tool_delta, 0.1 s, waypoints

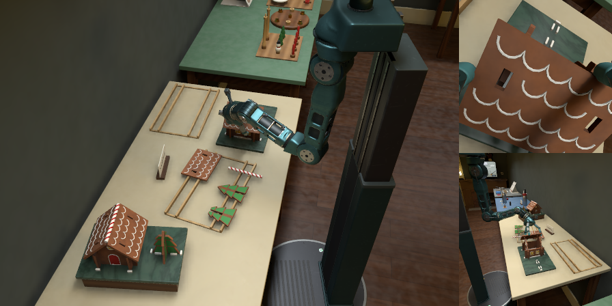R 43 1151 1474, 19 69 70, 97 -1 -25, 127, tips 0 -72 153, 62 36 153, -62 36 153. Base. Camera 1284, 0 68 74, 100 0 0

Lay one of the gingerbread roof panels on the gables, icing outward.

R498500506500500499485t500506501i489495502m511494501 B500500500
